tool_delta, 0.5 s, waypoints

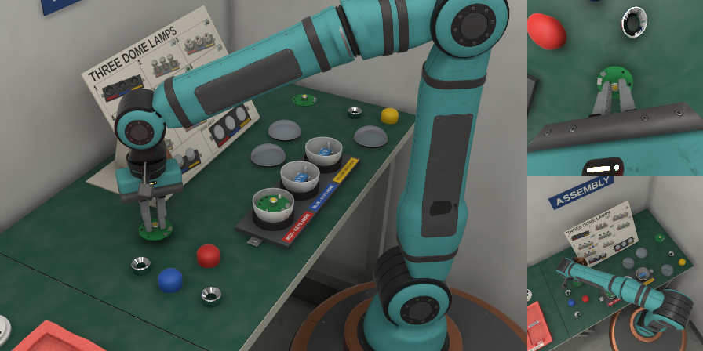R -205 776 974, 1 100 0, -94 1 -34, 15. Camera 1612, 0 57 82, 100 0 0

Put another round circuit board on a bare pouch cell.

R488410431499500503494
